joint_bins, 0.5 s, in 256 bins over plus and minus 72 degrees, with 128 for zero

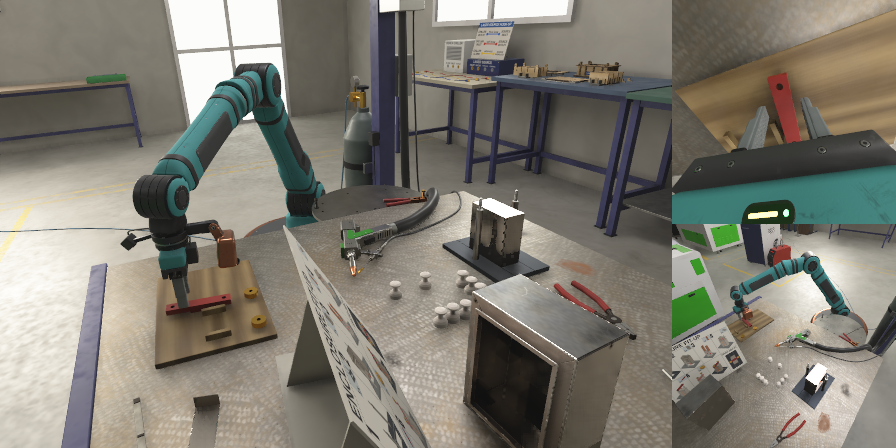R joints 29 32 78 0 70 -118, 834 -434 53, 0 0 -100, -100 2 0, 46. Camera 1716 -324 562, -88 24 -40, 28 96 -5

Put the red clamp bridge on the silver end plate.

128 129 129 128 126 128 98
